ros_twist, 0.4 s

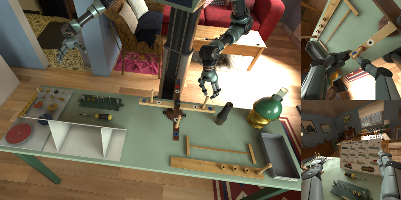R 487 -377 318, 60 79 -7, 78 -61 -17, 126, tips 0 -75 146, 12 74 147, -12 74 147. L 221 353 225, 12 35 -93, -31 -88 -37, 27, tips 0 23 145, 12 -22 146, -12 -22 146. Base. Camera 944 404 916, -56 -32 -76, -55 84 5

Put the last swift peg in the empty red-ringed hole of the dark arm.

right_twist: {linear: {x: 0.001, y: 0.003, z: 0.001}, angular: {x: 0.00, y: 0.00, z: 0.00}}
right_gripper: {position: 0.126}
right_thumb: {thumb_x: 0.000, thumb_y: 0.000, thumb_z: 0.000}
right_index: {index_x: 0.000, index_y: 0.000, index_z: 0.000}
right_middle: {middle_x: 0.000, middle_y: 0.000, middle_z: 0.000}
left_twist: {linear: {x: 0.131, y: 0.173, z: 0.033}, angular: {x: -0.01, y: -0.02, z: -0.13}}
left_gripper: {position: 0.028}
left_thumb: {thumb_x: 0.000, thumb_y: 0.000, thumb_z: 0.000}
left_index: {index_x: 0.000, index_y: 0.000, index_z: 0.000}
left_middle: {middle_x: 0.000, middle_y: 0.000, middle_z: 0.000}
cmd_vel: {linear: {x: 0.000, y: 0.000}, angular: {z: 0.000}}
